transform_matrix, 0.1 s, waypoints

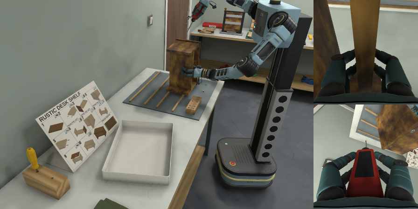R 482 -277 510, 55 -1 -84, -5 100 -4, 35, tips 19 -27 129, 19 24 129, -19 25 130, -19 -24 130. L 565 -25 186, 91 -41 -1, 41 91 -5, 9, tips 19 12 131, 19 -13 130, -19 -13 131, -19 12 130. Base. Camera 711 1585 869, 2 -86 -52, -100 -3 1
right matrix: -0.834 -0.049 0.549 0.482 -0.065 0.998 -0.009 -0.277 -0.547 -0.043 -0.836 0.510; gripper: 0.035; thumb: 0.019 -0.027 0.129; index: 0.019 0.024 0.129; middle: -0.019 0.025 0.130; ring: -0.019 -0.024 0.130
left matrix: -0.028 0.409 0.912 0.565 -0.044 0.911 -0.409 -0.025 -0.999 -0.052 -0.008 0.186; gripper: 0.009; thumb: 0.019 0.012 0.131; index: 0.019 -0.013 0.130; middle: -0.019 -0.013 0.131; ring: -0.019 0.012 0.130
base: 0.000 0.000 0.000

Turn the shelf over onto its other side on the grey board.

right matrix: -0.752 0.029 0.659 0.468 0.004 0.999 -0.039 -0.366 -0.660 -0.027 -0.751 0.510; gripper: 0.020; thumb: 0.019 0.004 0.115; index: 0.019 -0.020 0.101; middle: -0.019 -0.020 0.102; ring: -0.018 0.020 0.102
left matrix: -0.023 0.409 0.912 0.565 -0.053 0.911 -0.410 -0.025 -0.998 -0.058 0.000 0.216; gripper: 0.000; thumb: 0.019 -0.021 0.111; index: 0.019 0.033 0.088; middle: -0.019 0.034 0.088; ring: -0.019 -0.033 0.089
base: 0.000 0.000 -0.001
